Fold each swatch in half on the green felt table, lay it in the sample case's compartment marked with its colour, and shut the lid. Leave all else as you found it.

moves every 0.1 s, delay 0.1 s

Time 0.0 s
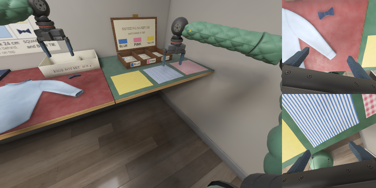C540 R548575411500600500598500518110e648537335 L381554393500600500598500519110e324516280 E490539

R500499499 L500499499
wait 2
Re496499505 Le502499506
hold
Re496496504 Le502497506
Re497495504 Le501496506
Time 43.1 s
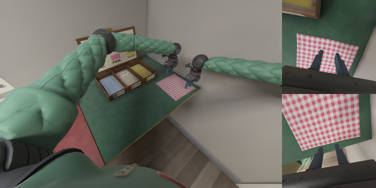C548 R587644388500600500585500553034e665558293 L557644432500600500583500556034e446554377 E513548

R498534500 L497535499500499500500e514524498
R498530500 L497530499500499500500
R498521499500499499500 L498521499
R498511499 L498510499
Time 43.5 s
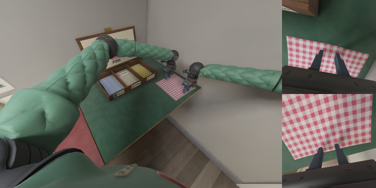C549 R586656388500600500584500554034e663563294 L556656431500600499582501557034e448560376 E513548

R499506498 L498505498
hold
R499502499500500500490 L499501499500500500490
L499501500
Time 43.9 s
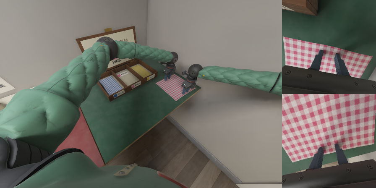C548 R587658389500600500584500554034e663564295 L557658432500600500582500557034e449561377 E513548

R499502500500500500490 L498501501500500500490
R498502500 L498501501500500500490
L498501501500500500490
R498502501500500500490 L497501501500500500490
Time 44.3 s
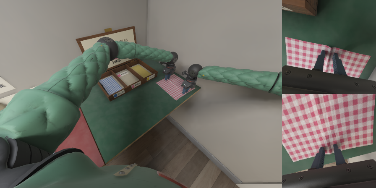C548 R586658389500600500584500554024e663564296 L556658432500600500582500557015e449561377 E513548

R498502501500501500490e494501508 L497501500500500500493
R498502500500501500492e495502506 L497501501500500500493
R498502500500500500493
L498501500500500500495
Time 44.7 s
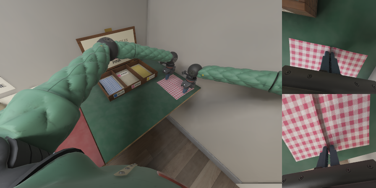C548 R586658389500600500585500553006e662564296 L556659433500600500582500557003e449562377 E513548

R499502500500500500495
hold
hold
R499497499 L498496499
R499490499 L499489499
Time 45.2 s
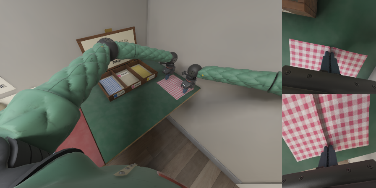C548 R586658390500600500585500553002e662564296 L556658433500600500582500557002e448562377 E513548

R500478499 L499478498
R500467497 L499467497
R499459496 L499459497e505484500
R499455498 L499455497
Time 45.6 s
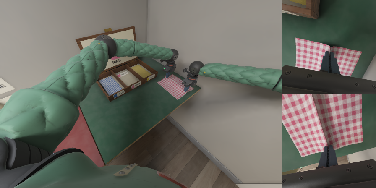C549 R586649388500600500585500553002e664559293 L556649432500600500582500557002e446555376 E513548

R498455499 L499455499
R497459499 L498459499
R493472496499499500500 L493472496e500489499
R488486492499498500500e496495505 L487486492e495495500
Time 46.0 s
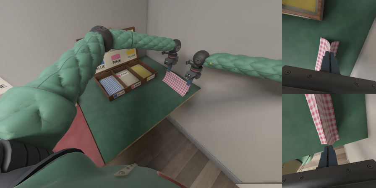C548 R586631388500600500584500553002e665553292 L556631432500600500582500557002e443546377 E513548

R482505487500497499500 L481505488
R478517485500497499500 L478518485
R476526483500498500500 L476526483
R475528483 L475528483
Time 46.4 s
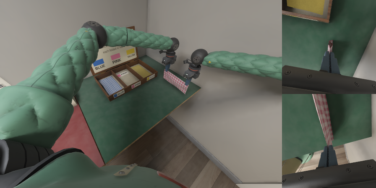C548 R578634383500600500582500557002e664554295 L548634426500600500582500557002e433547377 E513548

R476527483 L476526483e485514500
R476526483 L476526483
R477524483 L477524483
R478521485 L477523485
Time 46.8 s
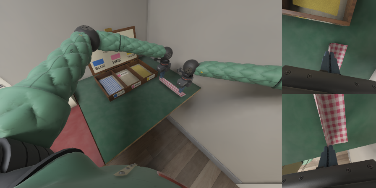C548 R568647376500600500582500557002e661560298 L538646419500600500582500557002e424551376 E513548

R482517488e491510511 L482517488
R488511492 L489510492e499507500
R493505495 L494505495e505506501
hold
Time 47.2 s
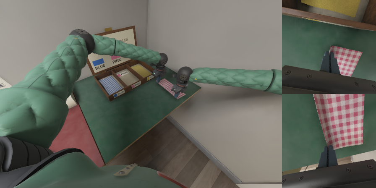C549 R562653372500600500582500557002e660562300 L532654415500600500582500557002e420552376 E513548

hold
hold
R498491499 L498491499
R497483498 L496483498
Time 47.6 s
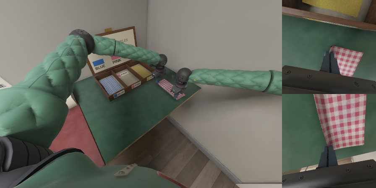C548 R562654372500600500582500557002e659562300 L532654415500600500582500557002e419552376 E513548

R496470496 L495470496
R495461495 L494461495e497484499
R493455495 L493454495501499500500
R492452496 L492452496
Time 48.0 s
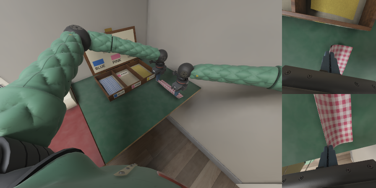C549 R560640370500600500582500557002e661555299 L530641413500600500582500557002e414544375 E513548

R489451499 L488452499
R485453503500499500500 L483454503e490482496
R479456509 L478456508499499500500e487483495
R474462514500499500500 L473462512e486487495
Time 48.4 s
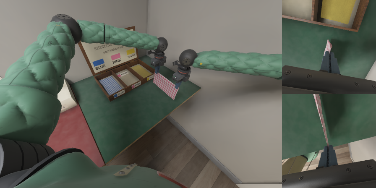C548 R555620371500600500582500558002e658546302 L525621414500600501582500558002e407534372 E513548

R469472521 L467473519500499500500
R465483526500499500500e466494534 L463483526500499500500
R463491531e462497536 L461491530500499500500
R462495533500499500500 L461494532501499501500
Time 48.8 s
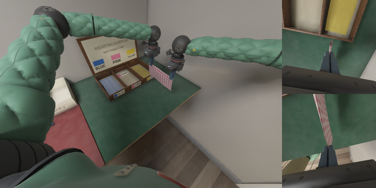C548 R542610381500600500581500559002e646541314 L511611423500600500581500559002e397531369 E513548

R461496533500498500500 L460495533501499501500
R461496533 L460496532500499500500e490508498
R461496532 L459496531500499500500e491507498
R462497531 L461496530501499500500e494507499
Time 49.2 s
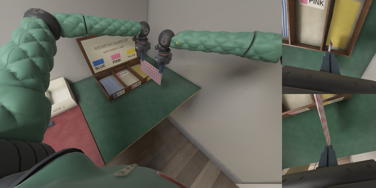C549 R526609395500600499580500560002e628541327 L494610437500600500580500560002e389533366 E513548

R462499529501499500500 L460499528e495510500
R461501527 L461500527501499501500e496511500
R462501526 L461501525e498510501
R463501525 L463501524e499510501
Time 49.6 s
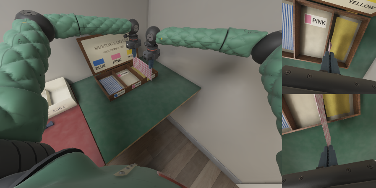C549 R509609408501600499579500561002e610542337 L477610450500600500579500561002e384534364 E513548

R464502523501499501500 L463501524e500512502
R467502521 L466500522e502513503
R475501517 L474499516500499500500e505511504
R485500510 L484500509e508509505
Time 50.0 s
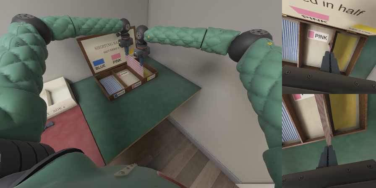C549 R494611418500600499579500562002e595544343 L462611460500600500579500561002e381537362 E513548

R494499504 L493499504e510505505
Le510506505
hold
hold
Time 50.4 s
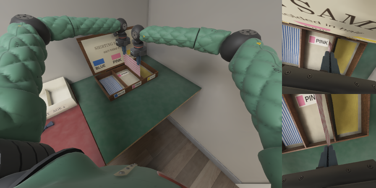C549 R491611420500600500579500561002e593544344 L459611462500600500579500562002e380537362 E513548

hold
hold
hold
R502498498 L502498498
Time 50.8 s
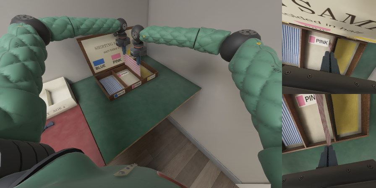C549 R491611421500600500579500561002e592544344 L459611462500600500579500562002e380537362 E513548

hold
hold
L501498499
hold
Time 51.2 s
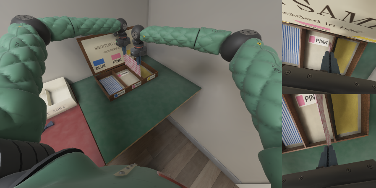C549 R491611421500600500579500561002e593544344 L459611462500600500579500562002e380537362 E513548

hold
hold
hold
R501504498 L501504498
R501512498 L501511498
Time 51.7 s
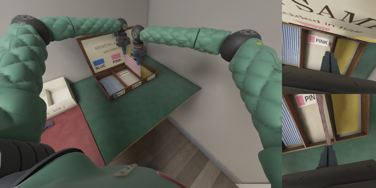C549 R491612421500600500579500561002e593545344 L459612462500600500579500562002e380537362 E513548

R500522498 L500521498
R499529498 L499528498
R496532495 L496531495500501500500e507519505
R492530492 L493530492e503518503
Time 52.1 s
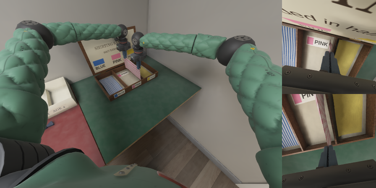C549 R490624420500600500579500561002e592551344 L458624461500600500579500561002e380543363 E513548

R488527487 L488525488e497517500
R484525485 L483525485e492517497
R481523483 L481523483e491514496
R481522483 L481521484
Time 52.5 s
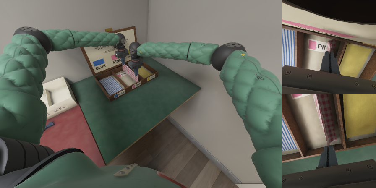C549 R484636414500600500579500561002e588558345 L452636456500600500579500561002e373547360 E513548

R483521484 L483520485
R484518487500500500500 L484518486
R484518486 L484519486
R485517487 L485517487
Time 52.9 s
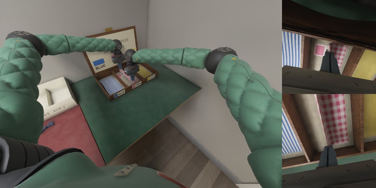C549 R476645409500600500579500561002e584562346 L444645450500600500579500561002e367550356 E513548

R490512490 L489512490
R494507493500500500516 L494507493500500500516
R497502495 L498502495
R499500497
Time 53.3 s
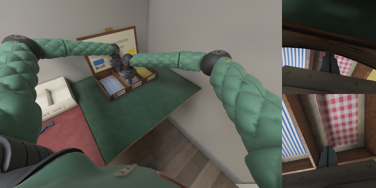C549 R473649406500600500579500561018e582565347 L441649447500600500579500561008e364552354 E513548

hold
hold
L500498499
hold
hold
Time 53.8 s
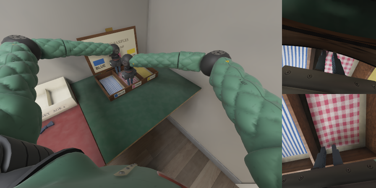C549 R473649406500600500579500561018e582565347 L441649447500600500579500561018e364552354 E513548

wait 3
R501498499 L501497498
hold
L501498499
R501498498 L501498499
hold
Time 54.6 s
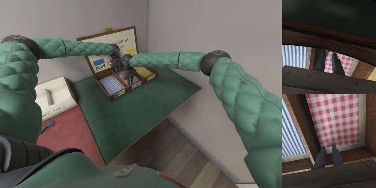C549 R473649406500600500579500561018e582565347 L441649447500600500579500561018e364552354 E513548

hold
R500495498 L499495498
R499491498 L498491497e506500504
R498481497 L498481497e504494502
R499471497e496489501 L498471497500499500500
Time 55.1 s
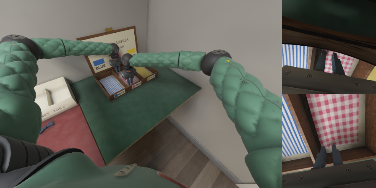C549 R473647405500600500579500561018e582563347 L440647447500600500579500561018e363550353 E513548

R504463496e501482500 L499460498
R511461494501500500506 L501454498500500500519
R523468488 L502456498
R535474485500500501512 L503456500500500500531
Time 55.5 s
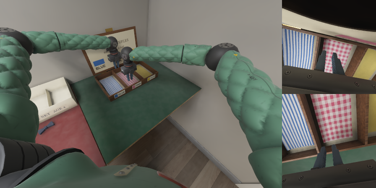C549 R476633404500600501579499562024e589554346 L440631446500600500579500562034e361543351 E513548

R543480482 L504457500
R547482480499500500506 L504456499500500500517
R548483479 L504457498
R547483479500500499505 L503458499500500500513e509487504
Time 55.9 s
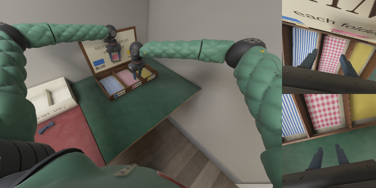C549 R493625396500600500579500562036e608549339 L441613447500600500579500562072e359538350 E513548

R548484479 L503457501501500501500e511486505
R548485479500500500505 L503456504502500502500e512486505
R550487480e540495477 L502454507504500503500e514484506
R549489482499500500504e537496476 L501454510506500505500e515482506
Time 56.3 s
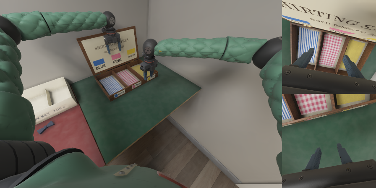C549 R514618388500600501579499562046e628545328 L442595449499600502579500562085e361529350 E513548

R549490482e536499475 L500453512507500505500
R550491482499500500504e537500472 L501453513507500505500
R551491482e535500471 L501453513507500506500
R550491483500500500505e533500470 L500453513507500506500
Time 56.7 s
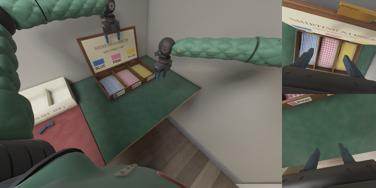C549 R535614381499600500579500562054e646542315 L442575454491599512579499561085e365520350 E513548

R550490483 L500453513507500505500
R549491482 L498457514506500505500
R547491483 L493467518505500504500
R544492484e524501470 L487479523
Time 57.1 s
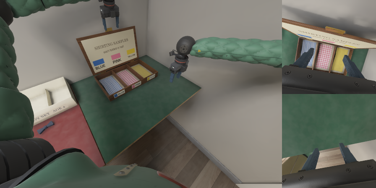C548 R556611374499600501579500562059e661542299 L440556461484596521579500561085e369513351 E513548

R538493487e519498474 L481492526
R533493488e516500477 L479500527499500500500
R525495491 L482504522499500499500
R516496493 L489501513
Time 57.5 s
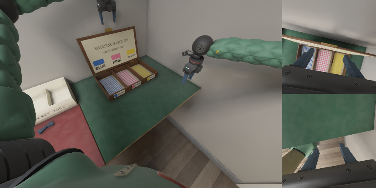C548 R572608369499600501579500562059e669541287 L432554473484596521579500561085e373514354 E513548

R508498495 L494499505
hold
hold
hold
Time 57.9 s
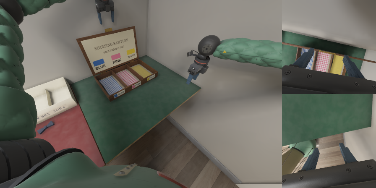C548 R575608367500600500579500562059e670542285 L430555476484596521579499561085e373515354 E513548

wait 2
R500499499
R499499499
hold
R500499499
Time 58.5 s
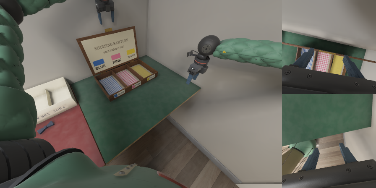C548 R574608368500600500579500562059e670542285 L430555476484596521579499561085e373515354 E513548

hold
hold
L500507498499500500500
L500516497e509509508
L500523496e507509507
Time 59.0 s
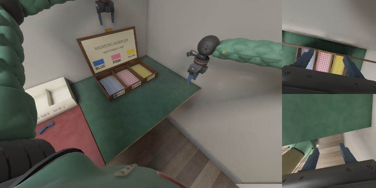C548 R574608368500600500579500562059e670542285 L430559475484597520579500561085e373516355 E513548

L501522496e506511507
L501517496
L502511497
L502504497
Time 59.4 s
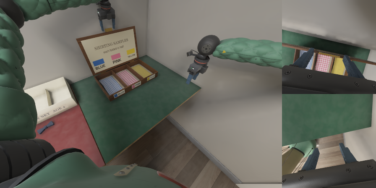C548 R574608368500600500579500562059e670541285 L430567474484597520579500561085e371519354 E513548

hold
hold
L501497499500500500465
hold
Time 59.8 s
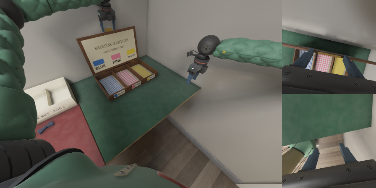C548 R574608368500600500579500562059e670541285 L430567474484597520579500561085e371519354 E513548

hold
hold
hold
hold
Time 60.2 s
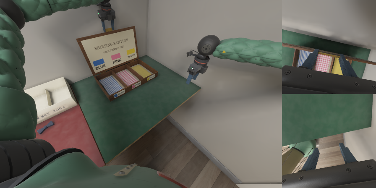C548 R574608368500600500579500562059e670541285 L431567474484597520579500561060e371519354 E513548

L501498497
L506497491
L513496482501500501500
L522496470502500501500
L529497461502500502500e500496499
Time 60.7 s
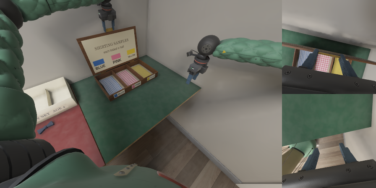C548 R574608368500600500579500562059e670541285 L434566470483596522579500562060e369518352 E513548

L533500456502500502500e501495499
L534504456502500502500e502497500
L533508457502500502500e504499502
L533512456503500502500e506500504
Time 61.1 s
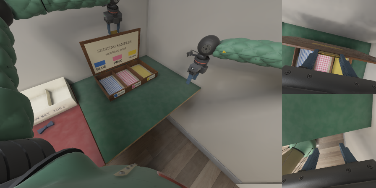C548 R574608368500600500579500562059e670542286 L448567452479594527579500562060e366515350 E513548

L532515458502500502500e509501506
L531519460502500502500e511502508
L530523460503500502500e513504510
L529526462503500502500e515505511
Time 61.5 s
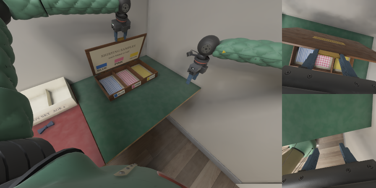C548 R574608368500600500579500562059e670542286 L461575435476592531579500561060e367514351 E513548

L528530463503500502500e518507513
L526533465503500502500e520509515
L525536467503500502500e521511516
L523539469503500502500e524513517
